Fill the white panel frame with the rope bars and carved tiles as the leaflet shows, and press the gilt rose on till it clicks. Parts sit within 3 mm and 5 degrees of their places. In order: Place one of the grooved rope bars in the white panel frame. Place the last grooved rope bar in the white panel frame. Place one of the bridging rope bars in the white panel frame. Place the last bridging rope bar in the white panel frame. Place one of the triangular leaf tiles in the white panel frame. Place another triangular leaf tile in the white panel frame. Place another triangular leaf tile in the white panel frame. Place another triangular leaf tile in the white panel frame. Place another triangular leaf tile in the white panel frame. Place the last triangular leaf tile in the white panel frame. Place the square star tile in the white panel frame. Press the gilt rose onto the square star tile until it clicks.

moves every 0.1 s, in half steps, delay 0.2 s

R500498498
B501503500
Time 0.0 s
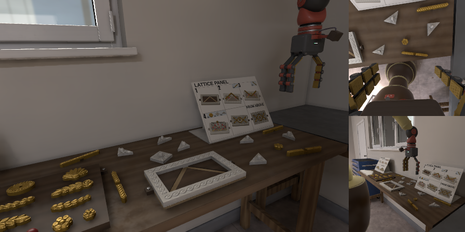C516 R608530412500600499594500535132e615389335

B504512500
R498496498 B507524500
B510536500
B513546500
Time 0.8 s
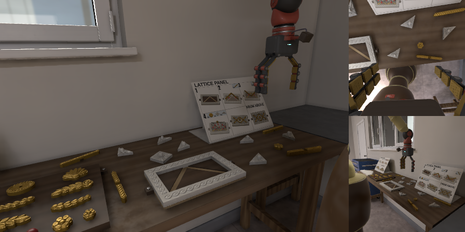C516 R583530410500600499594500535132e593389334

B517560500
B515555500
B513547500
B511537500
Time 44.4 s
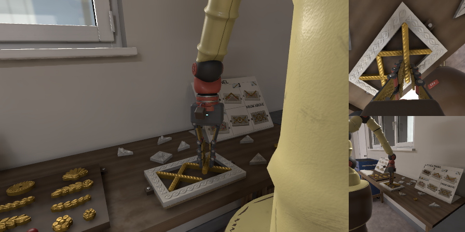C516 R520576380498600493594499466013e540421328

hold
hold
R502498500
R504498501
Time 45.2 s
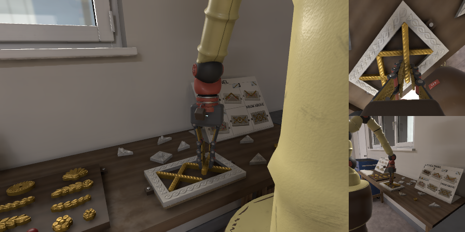C516 R520576380497600492594500466013e540421328

R502508502
R502510502
R501506504
R503506503
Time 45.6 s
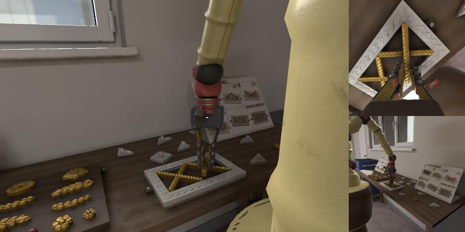C516 R520578381497600492594500466013e540423328

R503502503502498498500
R504504501507500497500
R502508498511500496500
R502508498509500498500
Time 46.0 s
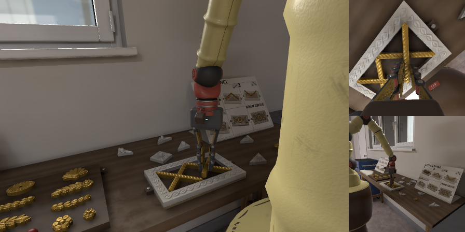C516 R520580381498600494594500467013e540424329

R502506498504500499500
R501504496502500500500
R501504496
R501504496502500500500
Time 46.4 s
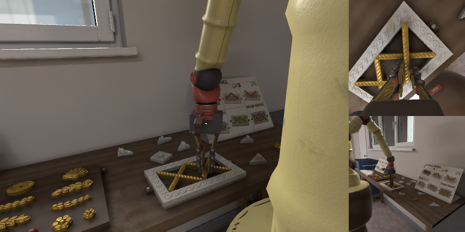C516 R520581381500600499594500467013e539424328

R502506498502500498500
R502504498
R502502498
hold
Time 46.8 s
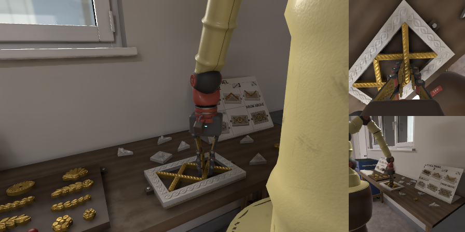C516 R520583381500600500594500467013e539424328

hold
R502498498
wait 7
R502498498500500500514
R502498498500500500506
hold
hold
hold
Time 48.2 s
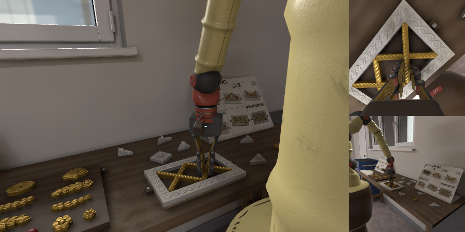C516 R520583381500600500594500467013e538424328

hold
R502492500
R502476500
R501460506
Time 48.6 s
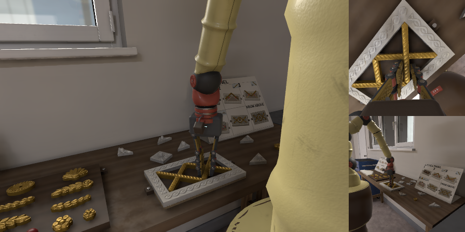C516 R520583381500600500594500467019e538424328

R493452531
R484454562500498500500
R478470589500496500500
R476484603500494500500
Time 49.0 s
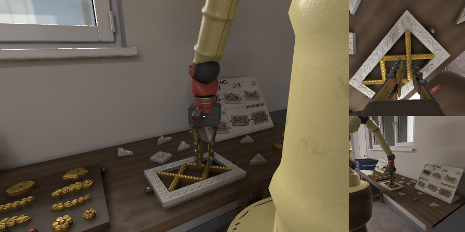C516 R519575385500600500594500467019e540422325

R475494607500494500500
R473494607502494500500
R473496607502494502500
R475496607502494502500
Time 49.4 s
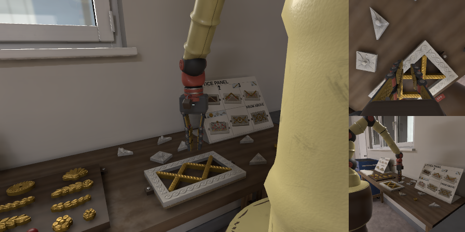C516 R512572411501600499596499471019e535428341

R475502605502496500500
R477508597502496500500
R483518570
R491522539504498501500
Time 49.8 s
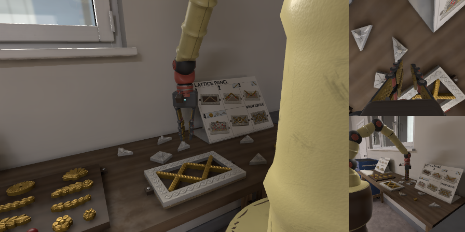C516 R507573431500600499597499475019e532434352

R499512514
hold
hold
hold
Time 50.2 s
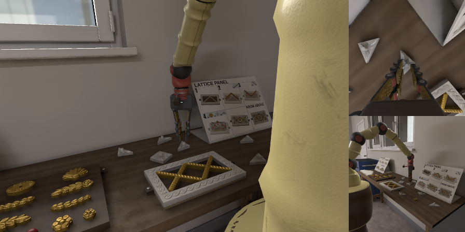C516 R505577439500600500597500476019e530441360

R502510500500500500509
R502520498
R502524498
R502520498
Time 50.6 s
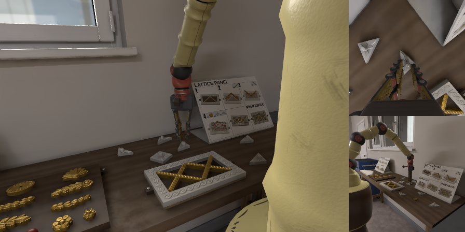C516 R505579439500600500597500476019e530442361

R502512498
hold
hold
hold
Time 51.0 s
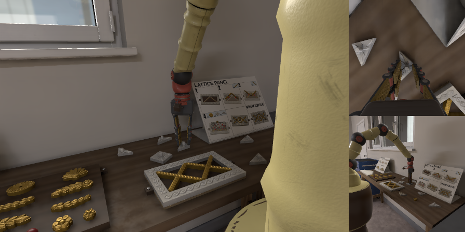C516 R505583439500600500597500476028e529443362

hold
hold
R500498498500500500472
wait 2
R502496498
hold
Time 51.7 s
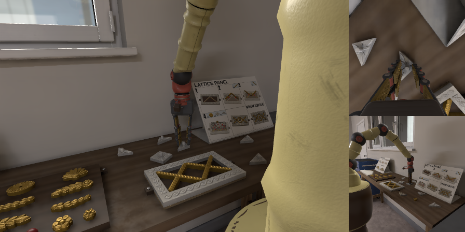C516 R505583439500600500597500476025e529443362

hold
hold
hold
R502486498
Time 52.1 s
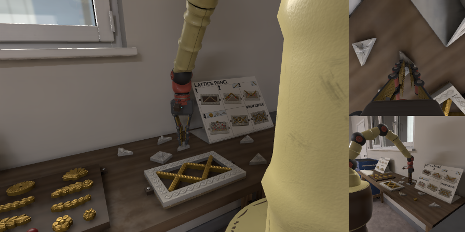C516 R505583439500600500597500476011e529443362

R502468498
R499448485500496500500
R494436464500490500500
R487442436500482500500
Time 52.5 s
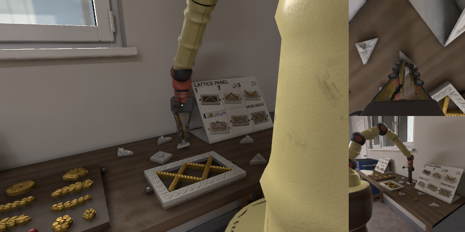C516 R505579438500600500597500476010e530442361

R481462410498474500500
R478482395498468500500
R476492394498466500500
R476498393498466502500
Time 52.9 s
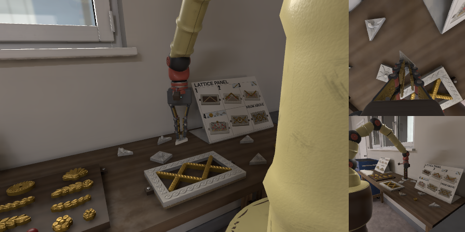C516 R501569420500600501600500495010e530430345

R477500391497466503500
R477498391497466505500
R477498391496466507500
R478502393496466509500
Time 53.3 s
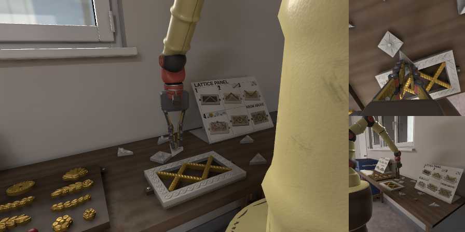C516 R496569400499600501599501517010e531425335

R477508397494468511500
R482518414494476509500
R488526444496486507500
R496524472
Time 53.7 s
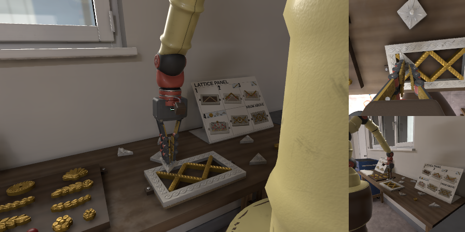C516 R491570378493600498592507539010e532421322

R500510492
R503500497498500502500
hold
R502496498
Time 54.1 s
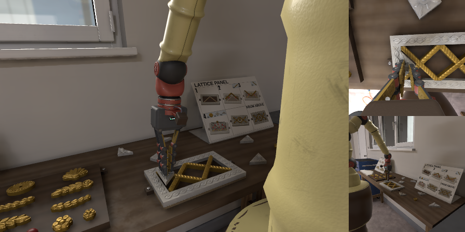C516 R490574373491599495590510543010e532422322

R502498498502498498500
R500504498503496497500
R500508498503496497500
R502510500500496498500
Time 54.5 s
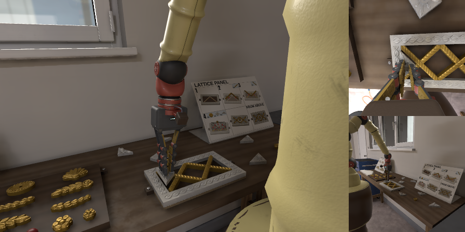C516 R490574373492600496589509544010e532422321

R506506501
R510502502
R508500500502500498500
R502502498504500493500
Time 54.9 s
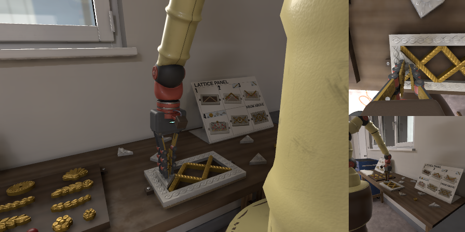C516 R490577373493600496589508546010e530423323

R498506498505500489500
R497508497504500491500
R497508497506500493500
R499510496503500495500
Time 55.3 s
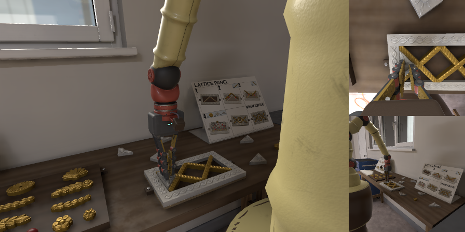C516 R490578373499600499589501546010e527424324

R501508496
hold
hold
R502496498
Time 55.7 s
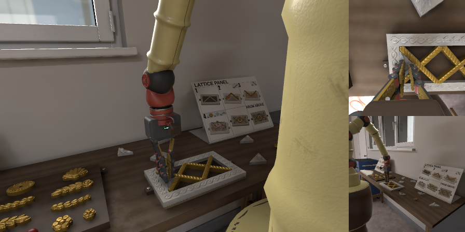C516 R490580373502600500589498546010e526425324

hold
hold
hold
R502498498500500500518
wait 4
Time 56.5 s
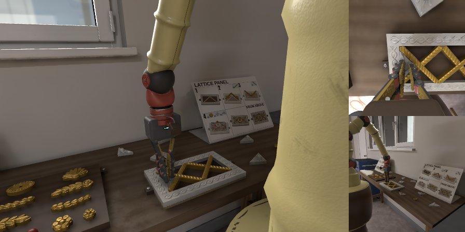C516 R490580373502600500589498546010e526425324

hold
R502496500
hold
R502492498
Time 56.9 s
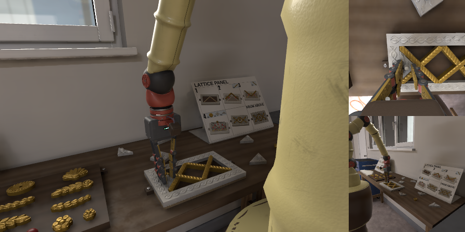C516 R490580372502600500589498546026e526425324

R500478498
R495468505
R481466522500498500500
R464472543500492502500
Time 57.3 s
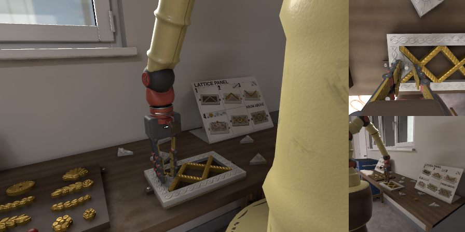C516 R490578373502600500589498546028e526424323

R448484562500484502500
R439496573500480502500
R434500578500478502500
R434500576500478502500
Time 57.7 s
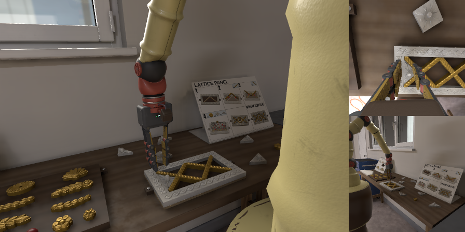C516 R482573381501600500586499551028e524425326

R435500574502478502500
R437500574502478502500
R437500574502478502500
R434500576502478502500
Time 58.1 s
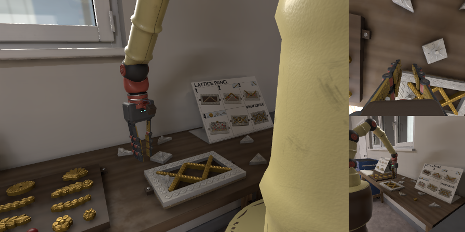C516 R466574400501600499575500566028e512434341

R434502576502478502500
R437502574503478503500
R439502573503480503500
R445502564502484500500
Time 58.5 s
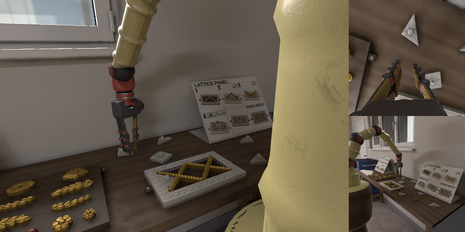C516 R453575414501600499565501576028e505442349

R461504547502490500500
R477504530
R491498512
hold
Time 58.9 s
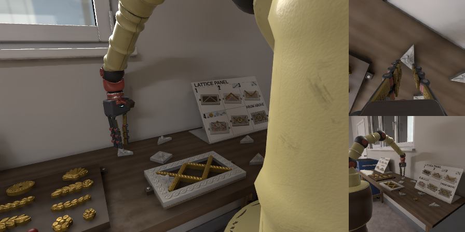C516 R440577429501600499555500584028e497454358

hold
hold
hold
R504508499
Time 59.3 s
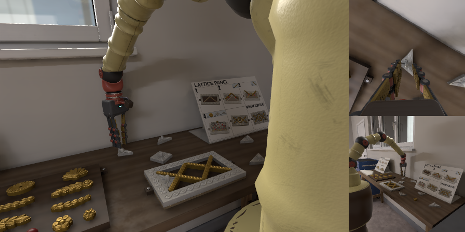C516 R440577430500600500555500584028e497454358

R504518499
R504524499
R502520500
R502510498
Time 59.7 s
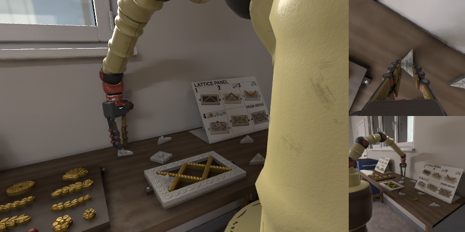C516 R440579430500600500555500584028e497455359

R502500498
hold
R502496498
hold
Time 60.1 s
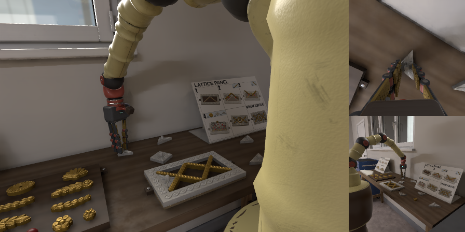C516 R440583430500600500555500584028e496457360

hold
R502496498500500500472
hold
hold
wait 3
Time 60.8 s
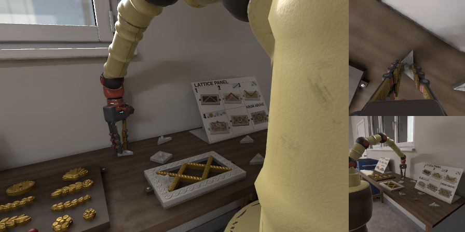C516 R440583430500600500555500584026e496457360

hold
hold
hold
hold
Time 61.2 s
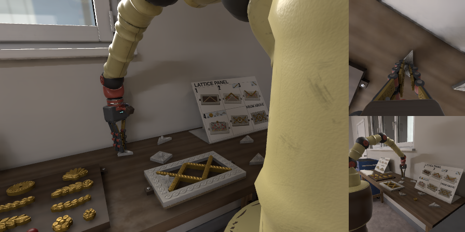C516 R440583430500600500555500584011e496457360

R502486498
R502470498
R511456494
R529450488500502502500
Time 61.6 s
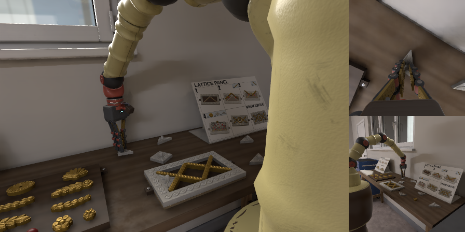C516 R440582430500600500555500584011e496456359

R556458477500506502500
R581470466500512500500
R595484459498516498500
R599490458498518498500
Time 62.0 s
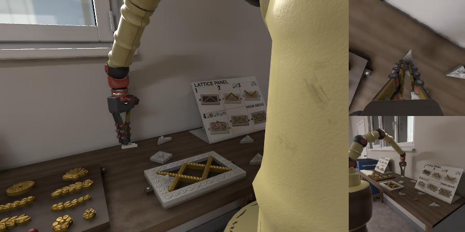C516 R448573427499600501557500582010e502448355

R599494458498518500500
R599494458498518500500
R599492458498518498500
R599492458498518498500
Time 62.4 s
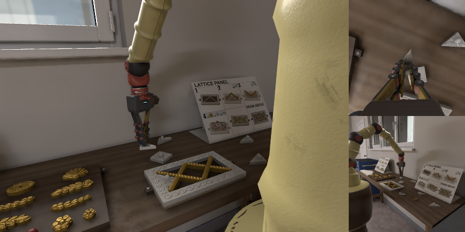C516 R471571417499600500569501572010e516435347

R599494458498518498500
R601494459498520498500
R601494461500520498500
R599494458501518496500
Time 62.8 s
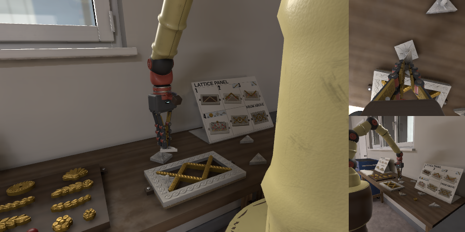C516 R490571409499600500577501564010e525430341

R599494458502518492500
R599492458504518491500
R599498458504518491500
R596504462505516489500
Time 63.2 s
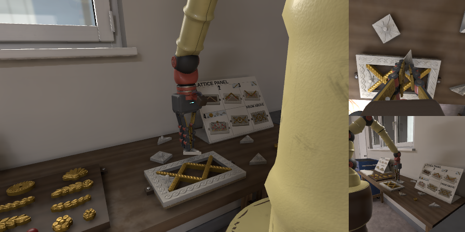C516 R511570400502600502585498552010e535424333

R581514468502512490500
R551522480502506492500
R524520491
R509508498
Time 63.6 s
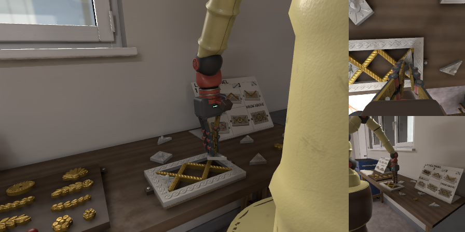C516 R529572393507600504590492543010e542422326

R502500498
hold
hold
R502496498502510500500
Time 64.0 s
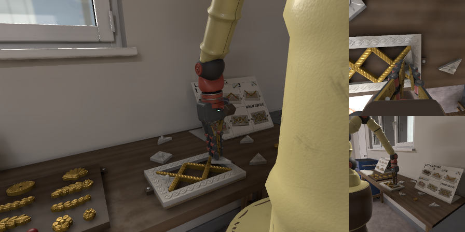C516 R531574392509599504590490543010e542422327

R502496498504520501500
R502500498504516501500
R502506500
R502510500
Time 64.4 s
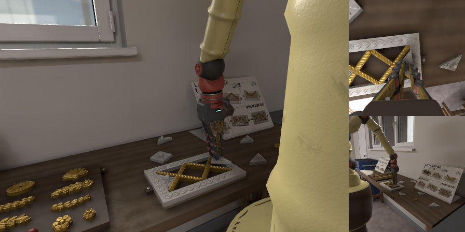C516 R531574392509599505593490534010e542422326

R500508500
R499504496
R497500495
R499502496497500505500
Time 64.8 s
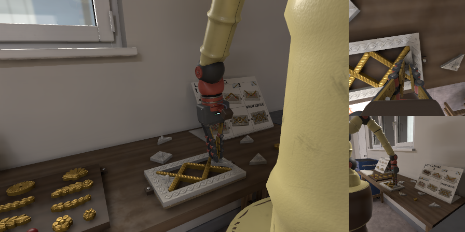C516 R531577392509599505594489533010e541423328

R502504498496500509500
R506508501495500511500
R506510501496500509500
R506510501496500507500
